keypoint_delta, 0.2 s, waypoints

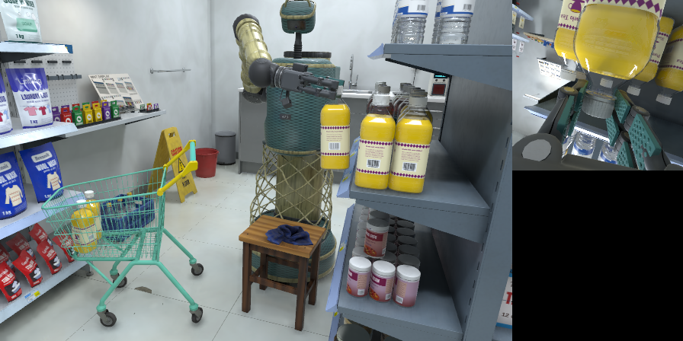R 219 74 1041, 86 15 -48, 49 -1 87, 39. Base. Camera 1195, 1 29 96, 100 -2 0

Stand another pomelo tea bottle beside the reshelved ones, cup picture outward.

R564491490487517494486516473 B500500500
